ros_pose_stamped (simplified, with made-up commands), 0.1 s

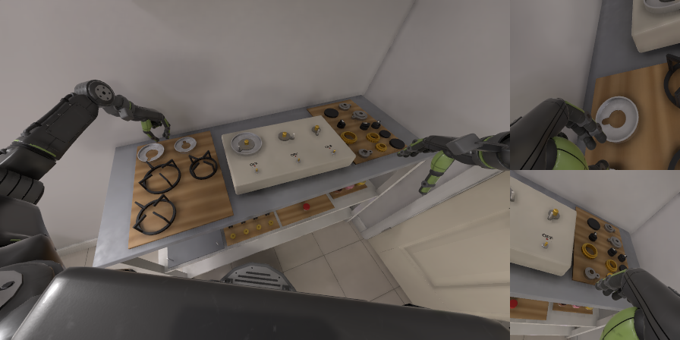R 397 -373 190, 0 1 -100, 100 0 0, 96, tips 15 -12 123, 21 106 124, 4 106 125, -13 107 122, -28 104 102. L 548 419 93, -8 4 -100, -84 54 9, 19, tips 14 -30 123, 25 -63 126, 6 -64 126, -10 -40 66, -21 -39 59. Base. Camera 95 8 544, 59 6 -80, 10 -99 0
right_pose: {position: {x: 0.3969, y: -0.3731, z: 0.1899}, orientation: {x: -0.707, y: -0.707, z: -0.002, w: 0.003}}
right_gripper: {position: 0.0960}
right_thumb: {thumb_x: 0.0150, thumb_y: -0.0121, thumb_z: 0.1230}
right_index: {index_x: 0.0211, index_y: 0.1057, index_z: 0.1242}
right_middle: {middle_x: 0.0040, middle_y: 0.1063, middle_z: 0.1253}
right_ring: {ring_x: -0.0125, ring_y: 0.1067, ring_z: 0.1216}
right_little: {little_x: -0.0281, little_y: 0.1044, little_z: 0.1022}
left_pose: {position: {x: 0.5483, y: 0.4187, z: 0.0929}, orientation: {x: 0.479, y: -0.877, z: -0.037, w: 0.026}}
left_gripper: {position: 0.0189}
left_thumb: {thumb_x: 0.0139, thumb_y: -0.0296, thumb_z: 0.1234}
left_index: {index_x: 0.0248, index_y: -0.0633, index_z: 0.1263}
left_middle: {middle_x: 0.0060, middle_y: -0.0636, middle_z: 0.1256}
left_ring: {ring_x: -0.0096, ring_y: -0.0401, ring_z: 0.0660}
left_little: {little_x: -0.0213, little_y: -0.0393, little_z: 0.0595}
base: {forward: 0.0000, left: 0.0000, turn_left: 0.000}

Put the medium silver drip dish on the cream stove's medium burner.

right_pose: {position: {x: 0.3972, y: -0.3729, z: 0.1898}, orientation: {x: -0.707, y: -0.707, z: -0.003, w: 0.003}}
right_thumb: {thumb_x: 0.0149, thumb_y: -0.0120, thumb_z: 0.1231}
left_pose: {position: {x: 0.5485, y: 0.4503, z: 0.0815}, orientation: {x: 0.404, y: -0.914, z: -0.037, w: 0.019}}
left_gripper: {position: 0.0182}
left_thumb: {thumb_x: 0.0149, thumb_y: -0.0306, thumb_z: 0.1244}
left_index: {index_x: 0.0242, index_y: -0.0631, index_z: 0.1257}
left_middle: {middle_x: 0.0060, middle_y: -0.0626, middle_z: 0.1256}
left_ring: {ring_x: -0.0096, ring_y: -0.0400, ring_z: 0.0656}
left_little: {little_x: -0.0208, little_y: -0.0396, little_z: 0.0592}
base: {forward: 0.0000, left: -0.0001, turn_left: 0.000}
